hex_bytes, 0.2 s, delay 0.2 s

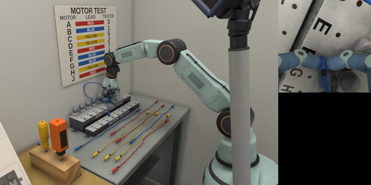R -154 515 1149, -11 99 6, -84 -12 52, 11, tips 0 -15 131, 11 6 130, -11 6 131. Base. Camera 587, 1 37 93, 100 -3 0

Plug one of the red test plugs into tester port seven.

8047836AB8397F38C2D45800800800800800800800800800800800800
